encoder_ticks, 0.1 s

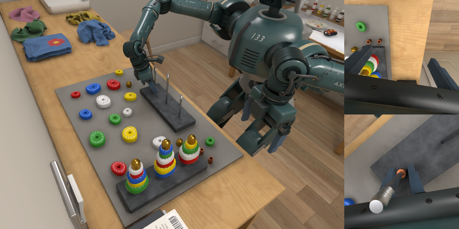R joints 101 28 -115 84 -56 82 -120, 438 -125 55, -39 9 -91, 23 97 0, 24. L joints 7 109 13 121 117 -97 34, 312 369 239, 0 0 -100, 0 100 0, 110. Torso joints 318. Base. Camera 716 672 700, -31 -65 -69, -93 37 6
3194,2365,739,3005,1409,2987,685,24,2129,3293,2201,3426,3384,946,2433,110,318,0,0,2048

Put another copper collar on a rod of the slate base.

3209,2369,748,3010,1417,3003,691,24,2130,3293,2200,3426,3384,946,2433,110,318,0,0,2048
